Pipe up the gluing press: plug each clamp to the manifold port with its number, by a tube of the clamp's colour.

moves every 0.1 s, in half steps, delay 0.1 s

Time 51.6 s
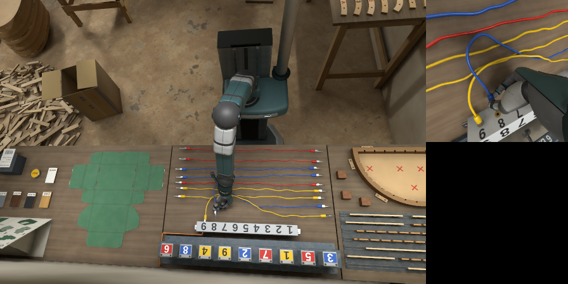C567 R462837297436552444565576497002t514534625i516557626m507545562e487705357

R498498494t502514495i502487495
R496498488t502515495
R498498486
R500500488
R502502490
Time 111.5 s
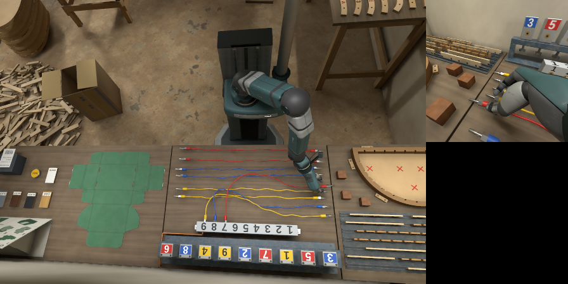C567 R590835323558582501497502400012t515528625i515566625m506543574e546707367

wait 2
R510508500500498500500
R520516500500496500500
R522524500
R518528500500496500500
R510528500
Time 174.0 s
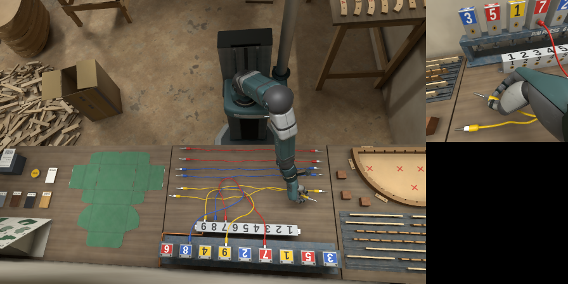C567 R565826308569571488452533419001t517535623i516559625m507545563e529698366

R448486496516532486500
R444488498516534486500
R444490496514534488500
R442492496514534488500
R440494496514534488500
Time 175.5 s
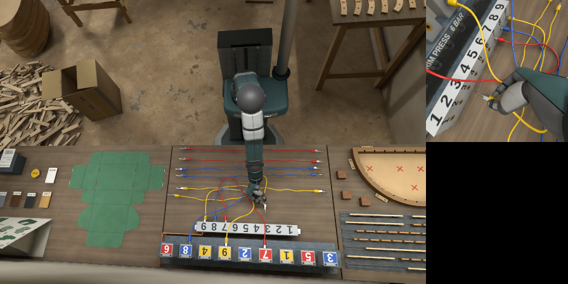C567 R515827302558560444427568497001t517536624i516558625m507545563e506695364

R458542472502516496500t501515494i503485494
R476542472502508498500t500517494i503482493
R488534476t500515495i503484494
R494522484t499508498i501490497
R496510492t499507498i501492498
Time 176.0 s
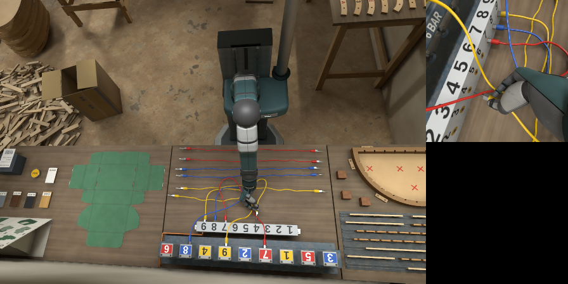C567 R509836295554560441428569504001t517536624i517557625m507545563e503703356

hold
hold
R500500500500500500500t499509497i500491497
hold
hold
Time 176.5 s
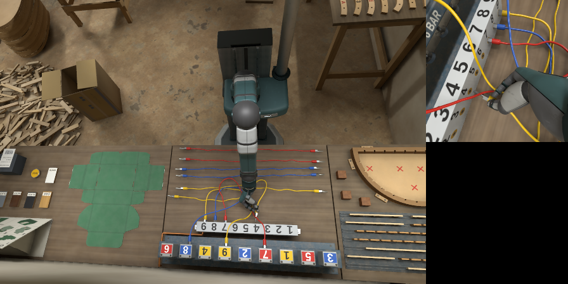C567 R509837295554560441428569503001t516535624i516557625m507545563e503704356

hold
R502504498t500511496i502489496
R506506494500498500500t500512496i502488496
R506506494
R504504494
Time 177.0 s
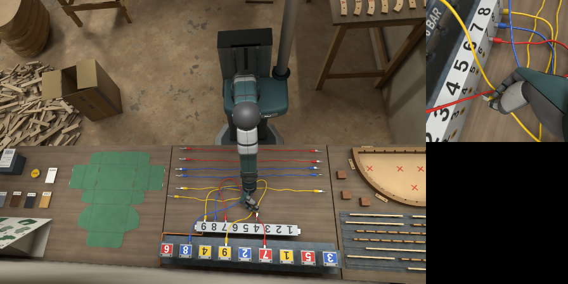C567 R510838294555560441428569503000t516536624i516557625m507545563e504705355

R502502492
R500500488
R498500490
R496500492
R500498494
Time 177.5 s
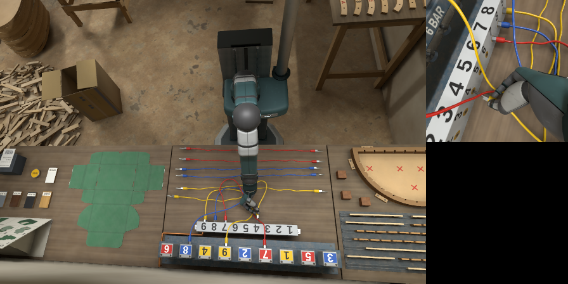C567 R510838292554560441428569503000t516536624i516557625m507545563e504705355

R502496494
R500496494
R494498494500502500500
R492498494
R494498494
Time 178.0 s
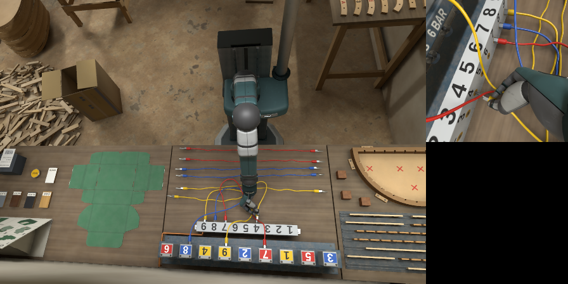C567 R509837290554560441428569504000t516536624i516557625m507545563e503705355

R498498492
R500498490
R500498488
R500498486t502515495i503485494
R500500484t503517494i503482493
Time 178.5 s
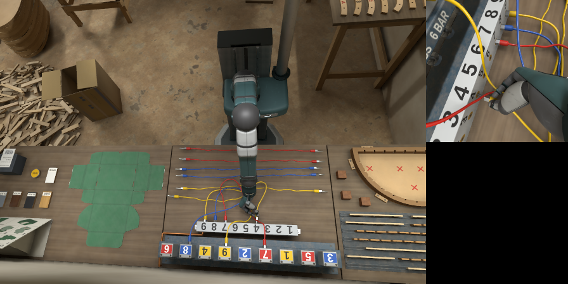C567 R508837289554560441428569504000t513536623i516557625m507545563e503706355

R500500482t505520492i504480491
R500500482t505522491i504478490
R500500482t506524490i505476488
R504504488t504517494i504482492
Rt504517493i503482491m500500501
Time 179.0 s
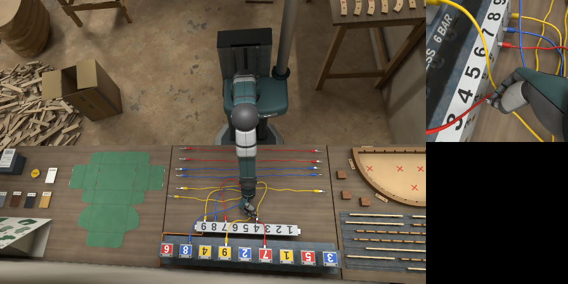C567 R508836287554560441428569504000t513541622i517553624m507545563e503706355

R506506494t504518492i504481491
R506508498t504520492i504479490
hold
R506508500t504522490i504477488
hold
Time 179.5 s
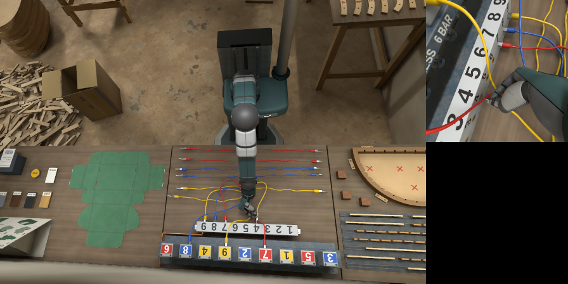C567 R508836287554560440428569504000t514542623i517552624m507545563e503706355

Rt504523489i504476487m500500499
Ri503477488
R504504498t503514494i502485493m500499502
R502502500t501498500i499501499m499499506
R500500498500500500500t500487502i497513501m499498508
Rt499485502i494516501m500499508
Rt499486502m500500506
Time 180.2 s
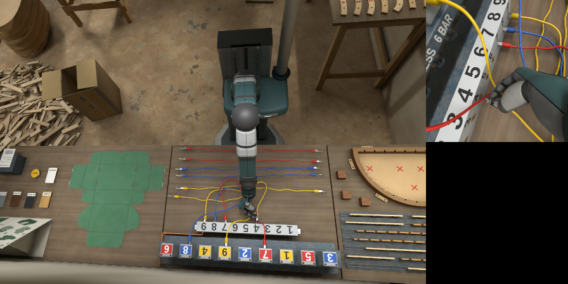C567 R508836287554560440428569504000t516536624i517558624m506543570e503705355

R502502502t500494501i498508501m500500502
R504506506t500498500i498505501m500501501
R504508512
R506510514i499504500m500500501
R506508510
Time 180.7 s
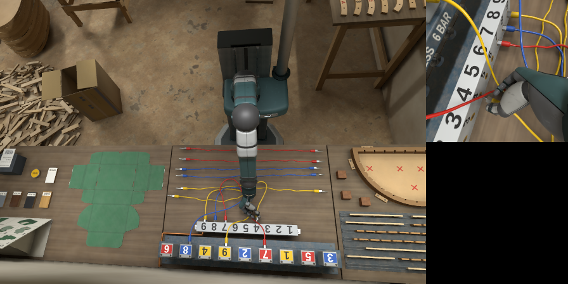C567 R508837289554560440428569504013t515527625i515567626m506544574e503706355

R504506506500498500500
hold
Ri499503501
hold
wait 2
R504498500
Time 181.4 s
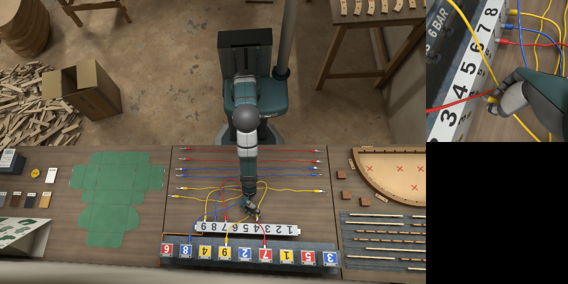C567 R509838290554560441427569503013t515527624i515567625m506543574e503706354

R508496500
hold
Ri499501500
hold
hold
Ri499500500
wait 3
R502502500t500505500i501494500
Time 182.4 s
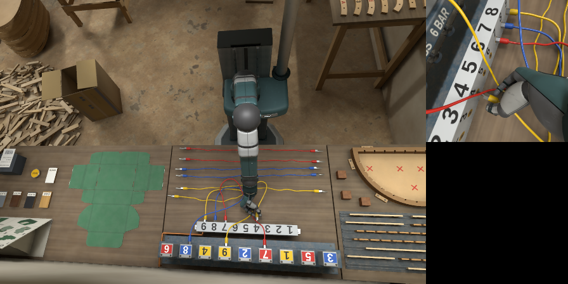C567 R510837290555559441428569503013t515527624i515567626m506543574e504706355

R502504500
Rt500505500i501494500
Rt500505500i500494500
Rt500505500i500495500
Rt500501500i500497500
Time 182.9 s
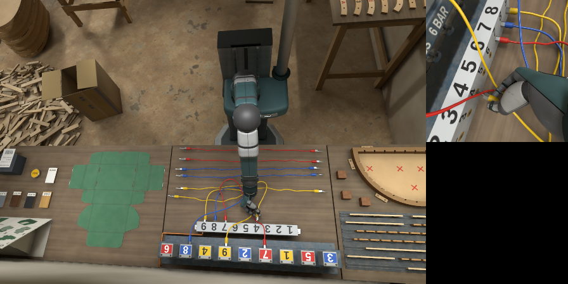C567 R510838290555559441428569503004t515532625i516559626m506543574e504706354

Rt501513496i502487496m500500499
Rt502524491i504477490m500500497
R498498498t503531487i506470485
R496498498500502500500m500500497
R496494498m500500497
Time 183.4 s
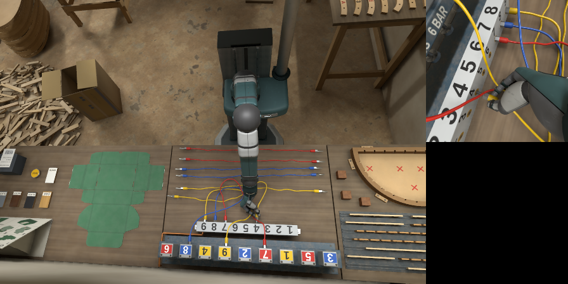C567 R510838290554560441428569503001t515534624i517557626m506543571e504706354

R496496500m500500497
R498496496m500500497
R500498492
R502498488m500500497
R502498486
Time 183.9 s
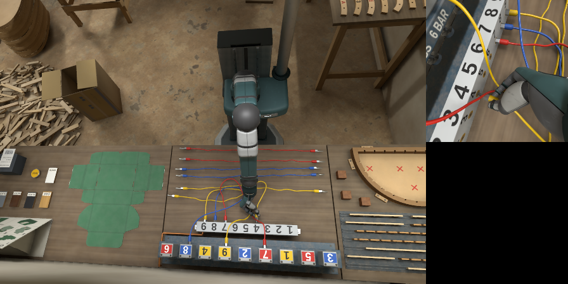C567 R509837289554560441428569504001t513534624i516557626m506544567e503706355

R500498484m500500497
R500498482
R500498484
R500496486m500501498
hold
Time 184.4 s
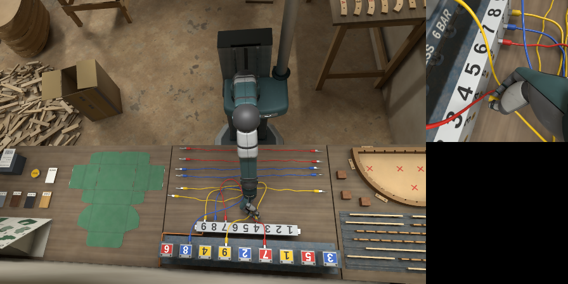C567 R509837287554560441428569504001t513534624i516557626m507544564e503706354

R502498488
R502498492
R502498496
R500498496
hold
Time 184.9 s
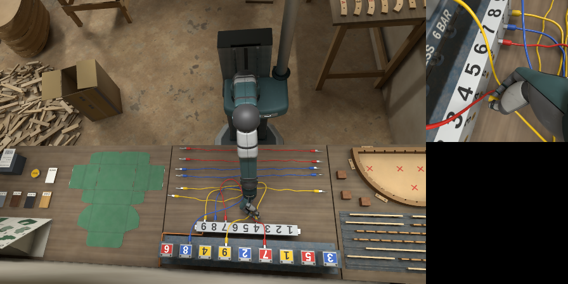C567 R509837287554560441428569504001t513534624i516557626m507545563e503706354

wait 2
R502500498t505527489i505474488m500500501
R502500500500500500500t504515495i503487495m500498503
Rt502500499i500502499m500500506
Rt502495500i499507500m500499506
R500500504496504498500i498508500
R502502512492508496500t501495500i498507500m500500502
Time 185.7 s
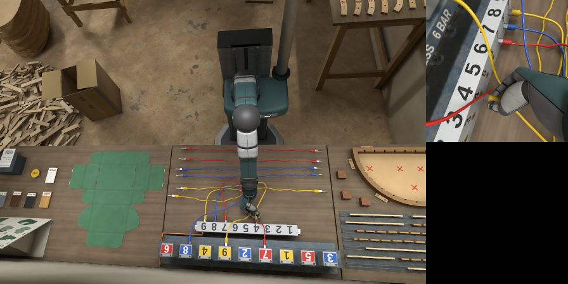C567 R509837287554559440428570504007t515531624i516562625m507543570e503706354

R502502518488510494500t500498500m500500502
R504502520486512492500i499503500m500500502
R502504520488514492500t500501500m500500502
R502504518488512492500m499500502
R502502514490508494500m499500502
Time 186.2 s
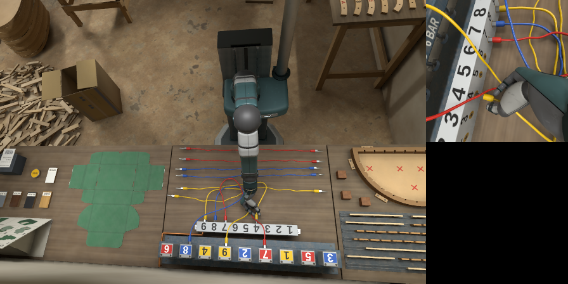C567 R509837291551549429433574503010t515529624i515566625m507543572e504707354

R502502512494506496500i500501500
Ri499500500m500500501
R502500502498502498500
R502500500i500499500
R500500500500500500500
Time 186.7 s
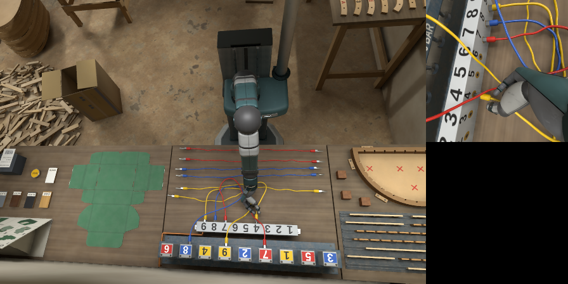C567 R510837293550545426435576503010t515529624i515565625m506543574e504708353

R500500500
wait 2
Rt500504500i500496500
hold
Rt500504500i500496500
Rt500504500i501496500
Rt500504500i501496500
